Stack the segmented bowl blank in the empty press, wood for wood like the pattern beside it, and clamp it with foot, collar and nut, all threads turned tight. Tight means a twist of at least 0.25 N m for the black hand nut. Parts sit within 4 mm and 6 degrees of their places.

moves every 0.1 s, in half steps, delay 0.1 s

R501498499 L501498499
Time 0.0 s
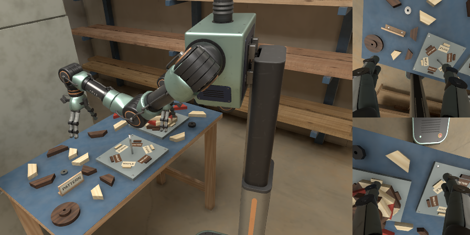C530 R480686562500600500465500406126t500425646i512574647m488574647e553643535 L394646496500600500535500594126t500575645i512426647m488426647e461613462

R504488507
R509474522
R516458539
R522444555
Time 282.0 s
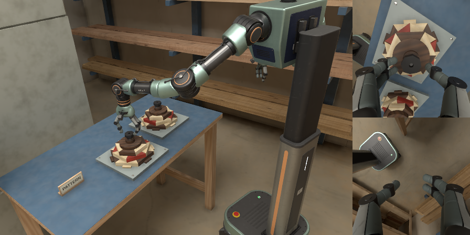C530 R630673666500600500488500599047t500467646i512532647m488532647e686638614 L430676529500600499401500517058t500538645i512464646m488463646e503603498

L490486396500448500500
L490490383501438499500
L491492388503440500500
L493492399501450501500
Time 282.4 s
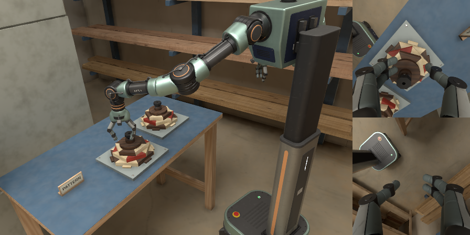C530 R630672666500600500488500599047t500467646i512532647m488532647e686638614 L428673507501600500402501478058t500538645i512464646m488463646e503594489

L495492419499464501500
L499494445499478501500
L502496466500490500500
L502496482
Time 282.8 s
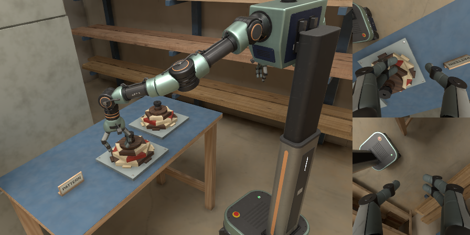C530 R630673666500600500488500599047t500467646i512532647m488532647e686638614 L426672491500600500411500455058t500538645i512464646m488463646e502591487

hold
hold
hold
hold
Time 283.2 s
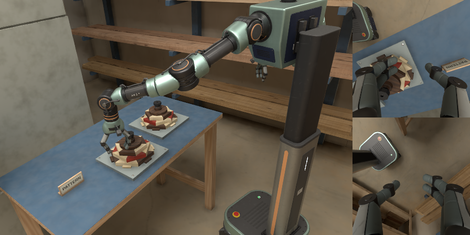C530 R630673666500600500488500599047t500467646i512532647m488532647e686638614 L426672490500600500411500455058t500538645i512464646m488463646e502591488

hold
hold
hold
hold
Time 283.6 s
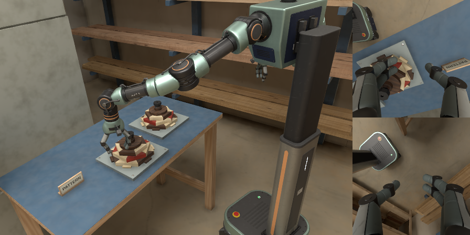C530 R630673666500600500488500599047t500467646i512532647m488532647e686638614 L426672490500600500411500455058t500538645i512464646m488463646e502591488

hold
hold
hold
hold
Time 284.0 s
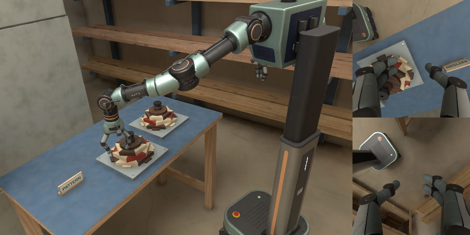C530 R630673666500600500488500599047t500467646i512532647m488532647e686638614 L426672490500600500411500455058t500538645i512464646m488463646e502591488

done
